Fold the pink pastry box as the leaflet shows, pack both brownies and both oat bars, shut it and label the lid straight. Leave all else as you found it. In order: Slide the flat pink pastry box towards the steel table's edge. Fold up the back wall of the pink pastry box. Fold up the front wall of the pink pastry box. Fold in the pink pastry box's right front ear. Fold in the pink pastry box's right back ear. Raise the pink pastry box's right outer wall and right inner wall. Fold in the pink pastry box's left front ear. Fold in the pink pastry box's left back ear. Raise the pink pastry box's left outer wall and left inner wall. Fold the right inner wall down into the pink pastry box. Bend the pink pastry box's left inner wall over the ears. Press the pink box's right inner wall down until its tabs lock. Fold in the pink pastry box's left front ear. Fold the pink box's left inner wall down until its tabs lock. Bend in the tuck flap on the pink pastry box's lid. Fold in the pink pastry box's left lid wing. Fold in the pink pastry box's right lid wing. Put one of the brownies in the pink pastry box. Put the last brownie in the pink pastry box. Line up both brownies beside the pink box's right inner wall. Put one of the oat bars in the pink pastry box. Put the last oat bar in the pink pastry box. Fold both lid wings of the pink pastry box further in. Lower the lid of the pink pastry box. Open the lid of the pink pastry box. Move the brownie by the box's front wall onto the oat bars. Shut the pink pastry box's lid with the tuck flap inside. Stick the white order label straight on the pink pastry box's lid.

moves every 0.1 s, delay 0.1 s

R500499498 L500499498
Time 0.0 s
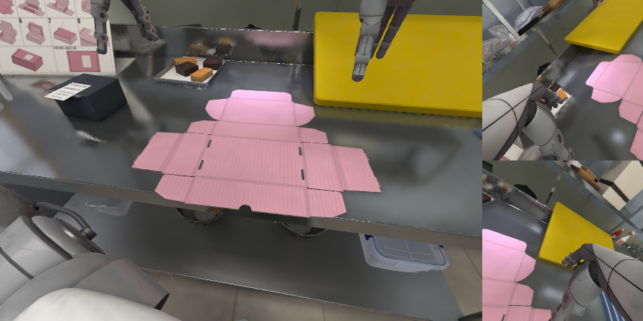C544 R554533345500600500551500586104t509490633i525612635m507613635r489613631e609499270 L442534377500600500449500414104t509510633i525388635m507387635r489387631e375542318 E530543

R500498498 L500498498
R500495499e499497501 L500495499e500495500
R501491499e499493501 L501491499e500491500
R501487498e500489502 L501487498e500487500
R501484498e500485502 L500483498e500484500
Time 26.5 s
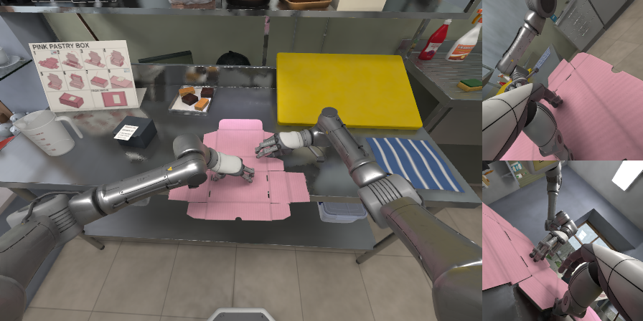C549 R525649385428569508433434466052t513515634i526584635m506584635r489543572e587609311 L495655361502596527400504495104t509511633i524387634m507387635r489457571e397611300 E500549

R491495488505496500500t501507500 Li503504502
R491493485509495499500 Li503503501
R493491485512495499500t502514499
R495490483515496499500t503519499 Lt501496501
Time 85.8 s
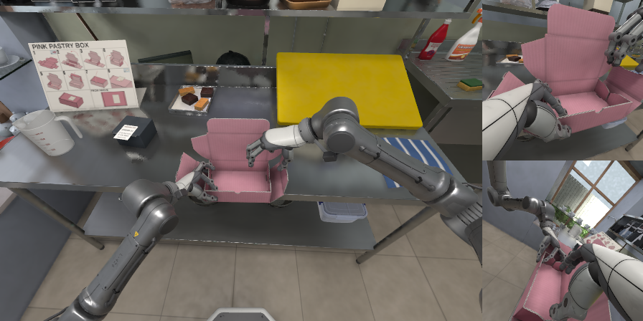C549 R523620348478597504404477519069t512508634i526594636m507594635r489544571e623599294 L481649342563577498495501400045t517460635i524445634m514352608r487353605e408643245 E500549

R548503489503499519500 Lt504479493i499503497
R547503490502498519500e524507447 Lt503485495i499505497m492508506
R544502490502499518500
R528501494502499512500
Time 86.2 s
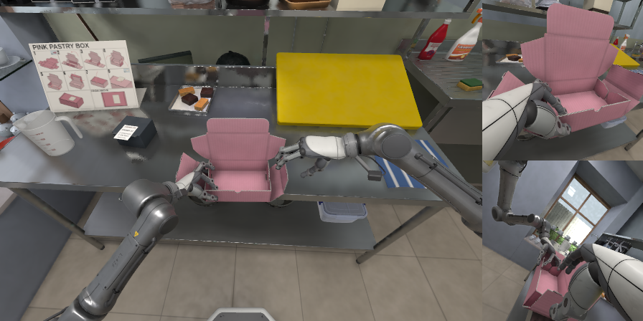C549 R543620343450586509415449515069t512508634i526594636m507594635r489544571e638602267 L480649342563577497495500400045t517459636i524444633m514351607r487353605e408643245 E500549

R511501498
hold
R499501500
Rt500503500i500499500m500498500 Lt500500499i499504499
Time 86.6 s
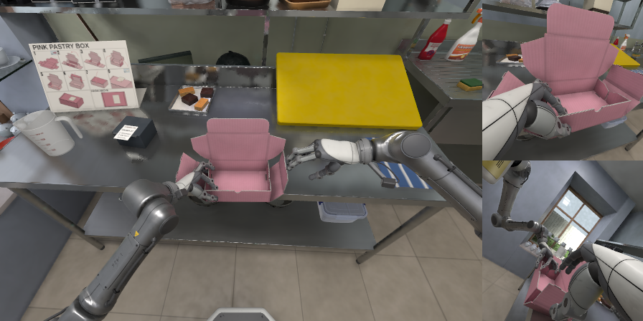C549 R546620343446584509417445514069t512508634i526594636m507594635r489544571e638604264 L480649342563577497496500400045t517459636i524444633m514351607r487353605e408643245 E500549

R501505500500500501500t501506500i500496500m500495500 Lt499505500i499506499
R501510502500499502500t501509500i500492500m500492500 Lt499508500i499507499
R501513502500498503500t502510500i500490500m500490500 Li499507498
R500512502500498503500t502511500i500489500m500489500 Lt500500499i500502499m492506505
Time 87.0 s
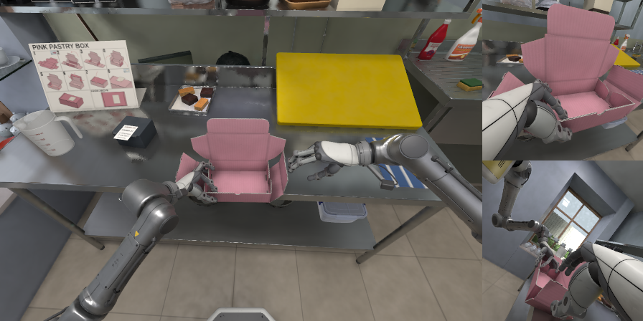C549 R547624343444582508419443513052t513517634i526586636m507585635r489544571e637606263 L480649342563578498496500400050t515468636i523451632m514353608r487354606e408643245 E500549

R501512502500498502500t502510500i500490500m500489500 Lt501497499i501497500r503502502
R501512502501498502500i500495499m500495500
R501512502501498503500t500501500i500495500m500496500
R501512503500498503500t500502500
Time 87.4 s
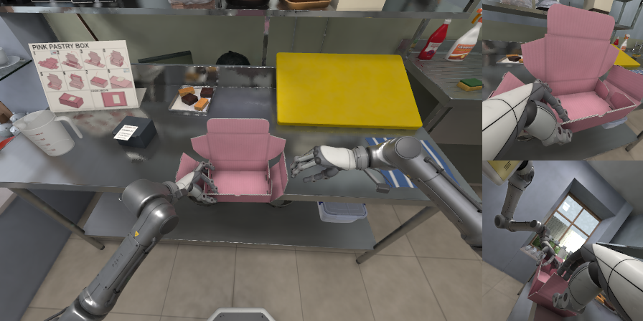C549 R547629344440580508421440510033t515526634i526576635m507576635r489544571e634610263 L480649342563578498496500400051t515468635i524448632m514352608r487354606e408643245 E500549

R501512502500498503500t500506499i500496500m500496499r500500499
R501512502500498502500t500499500i500499500m500499500r500499500
R500512502500498502500t500501500i500498500m500499500
R499512503500498502500t500498501i500501500m500501501
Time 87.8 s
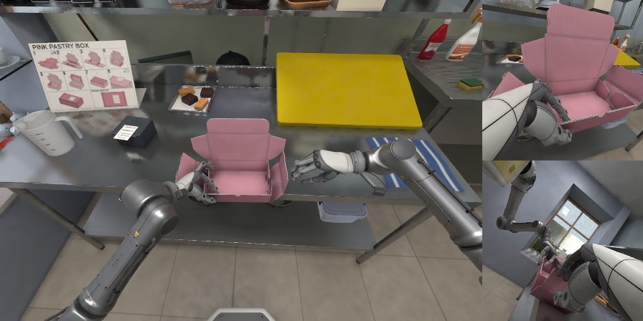C549 R548633345437578506423437508029t515528634i526573635m507573635r489543571e631613263 L480649342563578498496500400051t515468635i524448632m514352608r487354606e408643245 E500549

R489509502500495500500
R478505502500493496500i500501500r500501500
R469499502500495493500
R466495501500498490500e496491523
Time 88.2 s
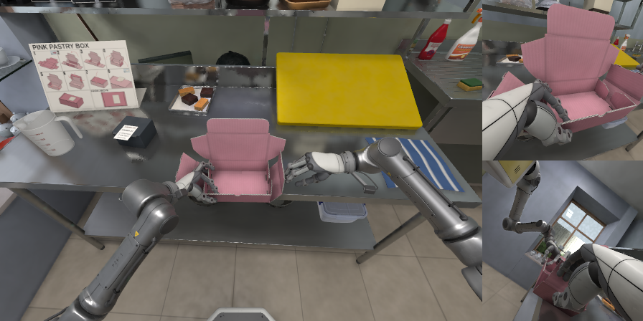C549 R542637346439579501421439502030t515527634i526574635m507573636r489543571e627615268 L480649342563578498496500400051t515468635i524448632m514352608r486354606e408643245 E500549

R466494499500499487500e498487524
R468496499500500485500e497486526
R471501500500500484500
R474506501501500484500
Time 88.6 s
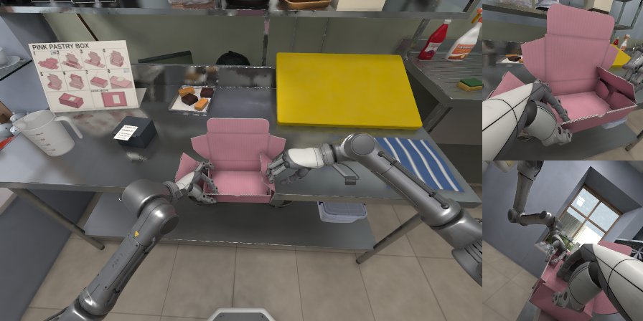C549 R530636346454589500411454502029t515527634i525572635m507573635r489544571e626611278 L480649342563578498496500400051t515468635i524448632m514352608r487354606e408643245 E500549

R480511504501500484500
R487514507500500483500i500503501
R493516510500500482500i500503501m500503501
R496517511500501482500t500501500i500501500m500504501
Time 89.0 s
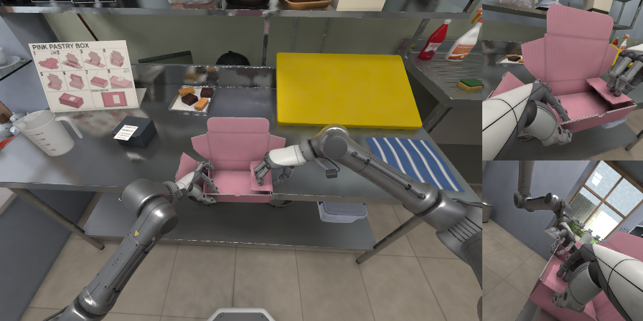C549 R524640348476597500403476501030t515527634i525574636m507572635r489544571e622607289 L480649342563578497495500400051t515468635i524448632m514352608r486354606e408643245 E500549

R497518511500501482500i500499500
R498517509500500483500
R500511506500500489500i500499500
R500505502501500495500m500499501
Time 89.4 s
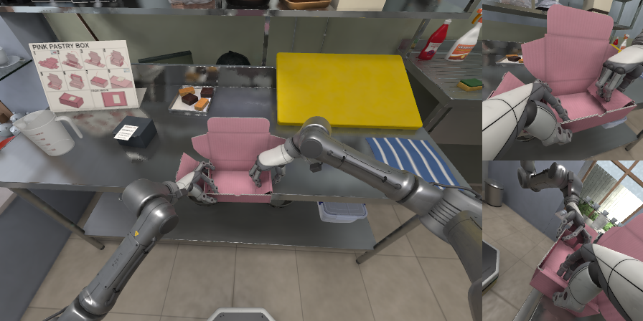C549 R524647353501600499400501501031t515527634i526574636m507576635r489544571e615603299 L481649342563578497495501400051t515468635i524448632m515352608r487354606e408643245 E500549

Rm500498501
Rm500498500
hold
hold
Ri499499499m499498499 Lt498514499i500499501
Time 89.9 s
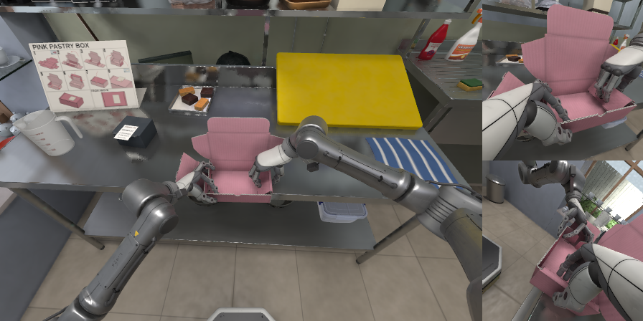C549 R524647353502600500400502501031t515528634i526574636m507575636r489544571e614603299 L481649342563577497495501400051t515467635i524448632m515352608r487354606e408643245 E500549

Lt498512499
Rm500497499
Ri500499500
hold
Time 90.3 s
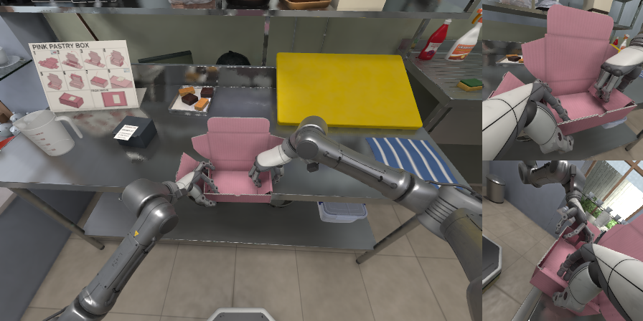C549 R524647353502600500400502501030t515528634i526574635m507575635r489544571e614603299 L481649342563577497495501400064t514479634i524447633m515352608r487354606e408643245 E500549

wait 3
Rm500496499
Rt500500499i500499500
Ri500499501
hold
Rm499497499 Lt502490500
Rt500505499i500498499r500500499 Lt503483500
Rt500507499m500497499r500500497 Lt503483500
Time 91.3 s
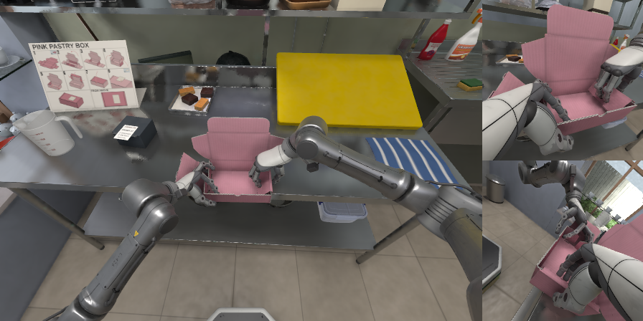C549 R524647353502600500400502501030t515527634i526573636m507574635r489544571e614604299 L481649342563577497495500400061t514477634i524447633m515352608r487354606e408643245 E500549

Rt500506499r500500497 Lt503483498
Rt500505499i499498499r500500497 Lt504478496
R501500500t500505499i499497499m500496499r500500497 Lt505476494
Rt500505500r500500497
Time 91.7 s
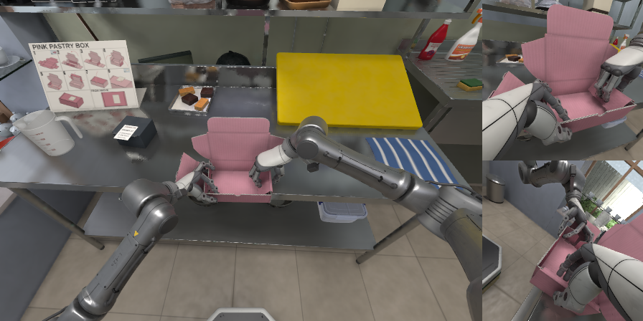C549 R524647353502600500400502501028t515529633i526573635m507574635r489544568e614604299 L480649342563577497495500400050t516465636i524447633m515352607r487353606e408643245 E500549

Rt500506499i500496500m500495499r500501497 Lm491508507
Rt500506499r500501497 Lt504479494m491509507r504505503
Rt500505499i500497500m500496499r500501497
Rt500503499i500498499m500497499r500501498
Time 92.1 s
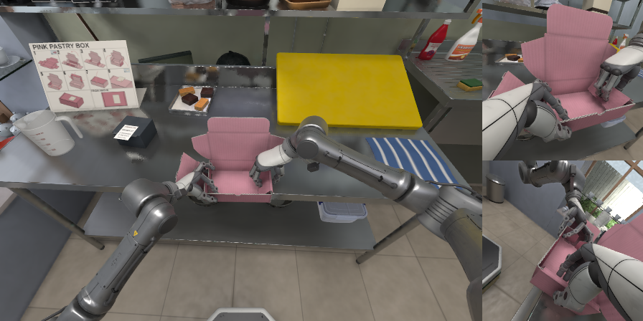C549 R524647353502600500400502501026t515530634i526572635m507573635r489545564e614604299 L480649341563577496495500400048t516463636i524447633m515350607r487353605e408643246 E500549

Rt499502500i500499500m500498500r500501500
Rt499501500r500500502
Rt500503500i499498500m500497499r500499504
R501501500500498500500t501514496i499493498m499492497r500499503 Li499503497
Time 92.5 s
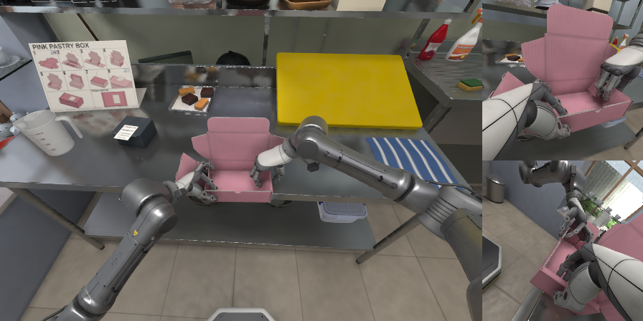C549 R524647353502600500400502501027t515529634i526573636m507573636r489545564e614603299 L480649342563578497495500400045t517459636i525444634m515351607r487354606e408643245 E500549

R502503500500497499500t501519494i499491497m499490496r500500501 Li498504497
R502504501500496499500t501520494i499490497m499490496r500500499 Li498506496
R502503501500496499500t501518494i499492498r500500498 Li498508497m491508506
R501503501500496500500t500517495 Li499509497
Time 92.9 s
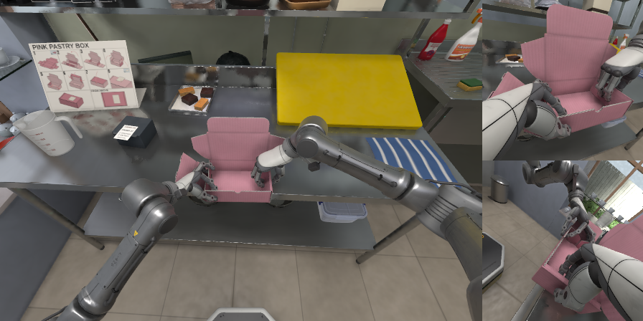C549 R525648353503600500400503497013t516536632i525566634m506565633r489545565e614603300 L480649342563578497495500400045t517459635i523445632m515351607r487354605e407643245 E500549

R500504501500496500500t500516495i499494499m500495499 Li500507498
R500504500500497502500t499516495i499493498m500495499r500501499
R499504500499499505500t499516495i499492498m500494499
R499504500499500507500t499517494i499492498m500494498r500501499
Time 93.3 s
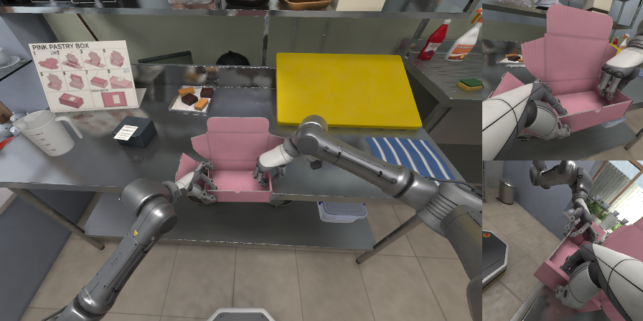C549 R526649354502600501400502493005t517541631i525563634m506562632r489545564e614602300 L480649342563578497495500400045t517459636i524445633m515351607r487354606e407643246 E500549

R499504500499500508500t499519493i499492497m500494497r500500499
R499505500499500508500t499520492i499491497m500493497r500500499
R499505500499500508500t499521492i499490497r500500499
R499505500499500508500t498521491i498490496m500492496
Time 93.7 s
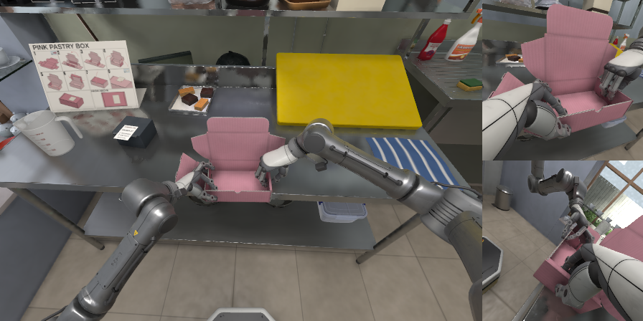C549 R526649354491600499401491493003t517542631i525563634m507561633r489546562e616604297 L480649342563578497495500400045t517459636i524445633m515351607r487354606e407643246 E500549

R498506500499500508500t498522491i498489495m499491496r500500499
R498506499499500508500t498522491i498488495
R498506499499500507500t502524489m499490495r500501499
R498506500499500507500t502524489
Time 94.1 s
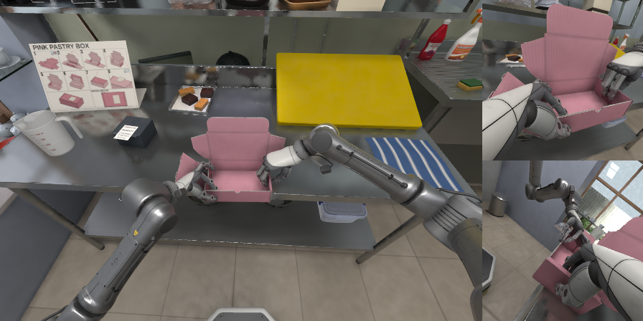C549 R527649354480598499402480493003t518543631i525563634m506562633r489546561e617607294 L480649342563578497495500400045t517460636i524445633m515352607r487354606e407643246 E500549

R498507500499500507500t502523490
R497506499500500505500t502523490
Rt502523490
R495506499500500496500t502523490
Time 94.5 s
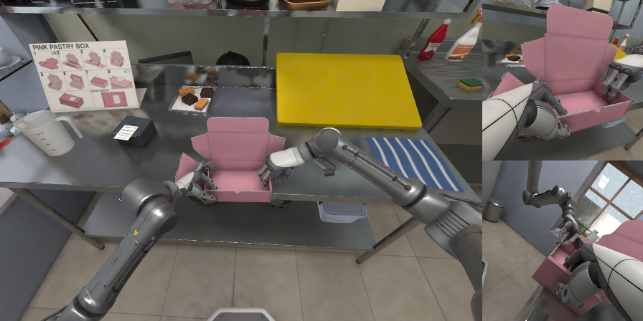C549 R527649354473596499404473493003t518544630i526564634m506562633r489547561e618608292 L480649342563578497495500400045t517459636i524445633m515352607r487354606e407643246 E500549

R494506499500500491500t502523490
R494506499500500488500t502522490
R494507499500500488500t502523490
R495507499500500492500t502523490
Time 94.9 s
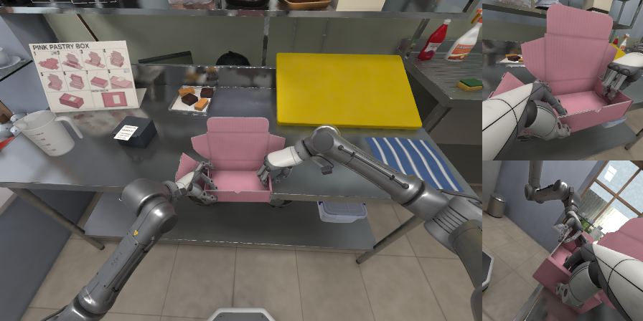C549 R527649354485599499401485493003t518544630i526564634m506562633r489547561e617605296 L480649342563578497495500400045t517459636i524445633m515352607r487354606e407643246 E500549

Rt502523490
Rt502523489
Rt502523489
R497508499t502521492i498489496m500491496r500500499 Li500502499
R497513499t501515494i498492497m500493497 Lt502488497i500501500m495505504r503502502
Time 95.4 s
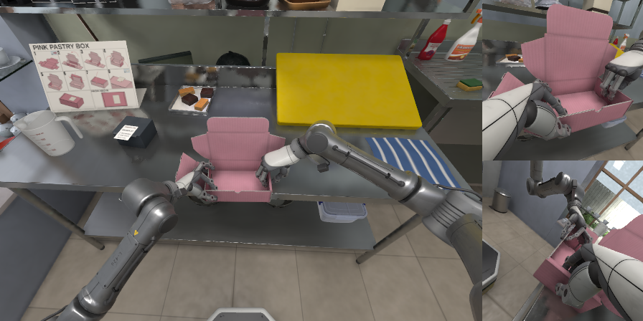C549 R527649354489599499401489493003t518543631i525563634m506562633r489547561e616604297 L480649342563578497495500400045t517459636i524445633m515352607r487354606e407643246 E500549

R497518499t500512496i499494498m500495498
R497520499500499499500t500509497i499495498m500497499 Li499502499
R497522499500499498500t500507499i499496499 Lm494506505r502503502
R497521499499500497500t500506499i499497499m500498500 Li499503499
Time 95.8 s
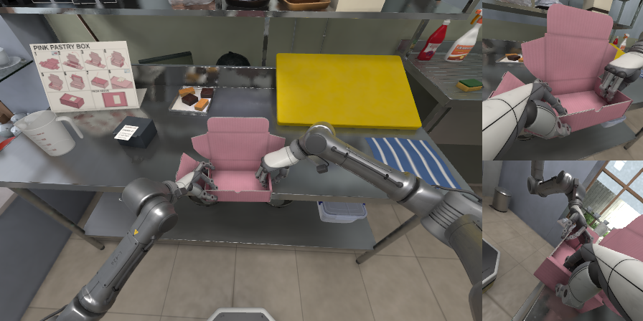C549 R527650355490599501401490492004t518542631i525563634m507562632r489547559e616605297 L480649343563577496495499400045t517459636i524444634m515351607r487353605e407643247 E500549

R497523499498500496500t500506499m499499500
R498524499498500496500t500506499i500499500
R499524498497500497500t500506499 L502505501497500499500
R499525498496500497500t500507498m500501500
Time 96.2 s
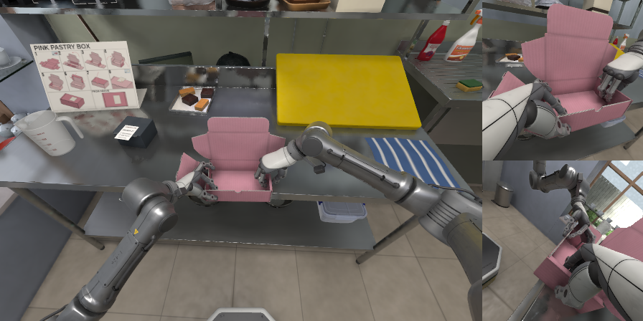C549 R526651356494600503400494492006t517539632i525562634m506561633r489546556e615605299 L480649343563577496495499400045t517458636i524443634m515351607r487353605e408643248 E500549

R500526498496500496500t500507498
R500527498496500496500t500508498m500501501
R501527498495501497500t500508498
R502526498t500509498
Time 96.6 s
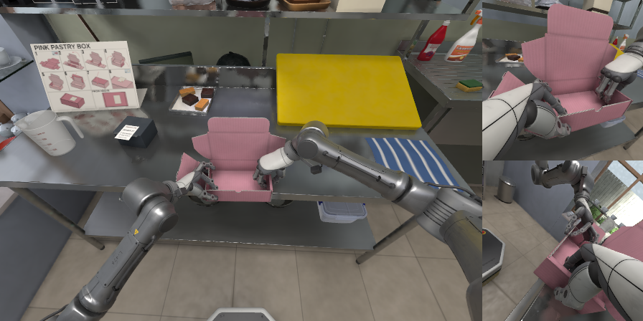C549 R526652356500600505400500492010t516536633i525561634m506562633r489546555e614605300 L481649343564577496495500400045t517458636i524443634m515351607r487353605e408643248 E500549

Rt501510498i500501500r500501505
R504519498t501510498
R504513498t501511498
R504507498t501510497
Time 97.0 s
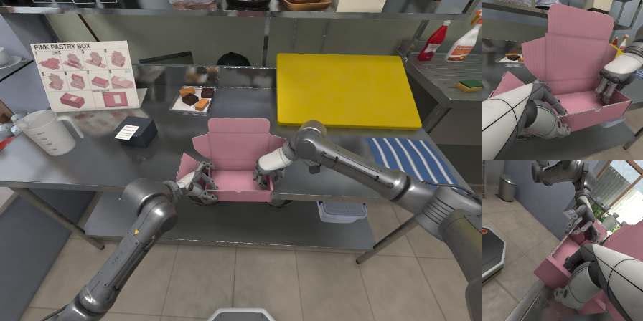C549 R526652355501600504400502492011t516535634i525562634m506562633r489546556e614604300 L481649343564577496495500400045t517459636i524443634m515351607r487354605e408643247 E500549

R503503498t501510497
R502503498t501510497i500499500m500499500 L501505500
R502504498497501501500t501510498
R501504498t501509498
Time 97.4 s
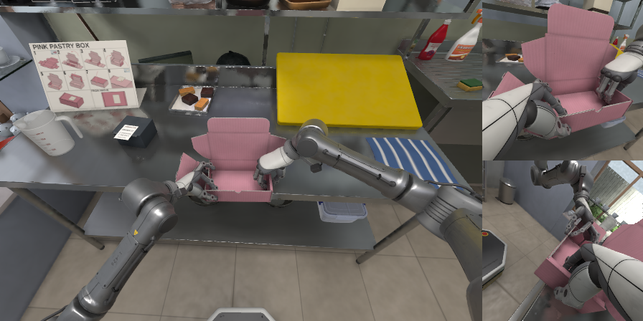C549 R526651354501600502400501492008t516537634i525562634m506561633r489547558e614604299 L480649342564577496495500400045t517459636i524444634m515352607r487354606e408643246 E500549

Rt501510498i500498500m500499500
Rt501510497m500498500 Lt502491497i500502499m496504503
Rt501510497i500497500 L502503500t501497499i500501500m498501501r501501500
Rt501511497m500498500 L502501501t500501500i500499500m499500500r499500500
Rt501511496i500497499 L502499501m499500501r499500500
Rt501512496 L501496501i500499500r500500501
